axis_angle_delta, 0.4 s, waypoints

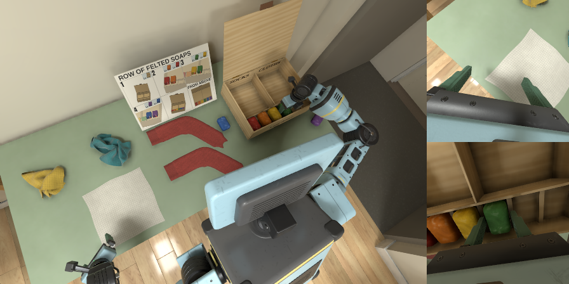R 471 -462 913, -1 0 -100, -3 -100 0, 54. L 307 545 937, 44 25 -86, 50 -86 0, 110. Base. Camera 268 181 1868, 21 -23 -95, -49 -87 10

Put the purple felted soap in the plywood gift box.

right position: 0.0 0.0 0.6; rotation: -0.47 0.88 0.06 0.4; gripper: 5.4
left position: 0.0 0.1 0.0
base: 0.0 0.0 0.0
